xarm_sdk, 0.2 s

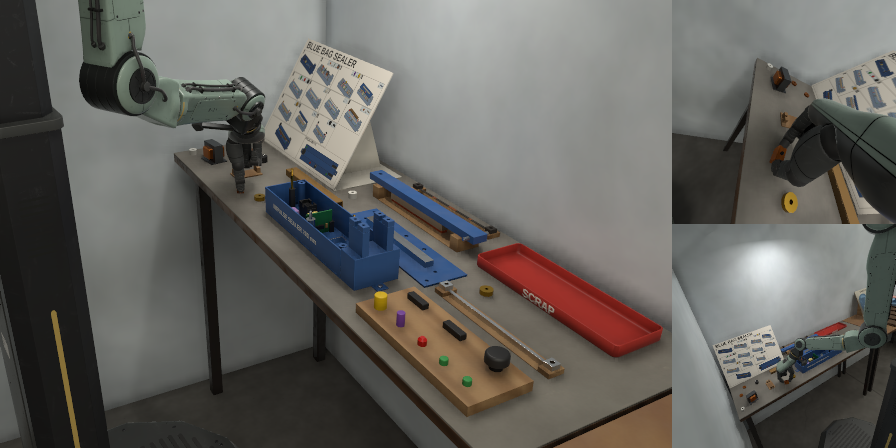R 400 249 27, 0 0 -100, 51 86 0, 10, tips 20 36 148, 21 77 150, 8 53 80, -14 49 71. Base. Camera -305 -1154 671, 51 74 -43, 83 -56 2
arm.set_servo_cartesian([400.2, 248.9, 27.0, 179.9, -0.2, 149.4])
arm.set_gripper_position(74)
arm.move_thumb(19.7, 36.1, 148.1)
arm.move_index(21.4, 77.3, 149.6)
arm.move_middle(8.2, 53.1, 79.5)
arm.move_ring(-13.8, 49.4, 71.4)
base.move(0.0, 0.0, 0.0)

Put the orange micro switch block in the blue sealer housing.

arm.set_servo_cartesian([400.4, 248.9, 33.9, 179.8, -0.1, 149.5])
arm.set_gripper_position(0)
arm.move_thumb(21.6, 53.4, 143.2)
arm.move_index(23.6, 60.4, 144.5)
arm.move_middle(8.2, 53.1, 77.4)
arm.move_ring(-13.8, 50.0, 69.2)
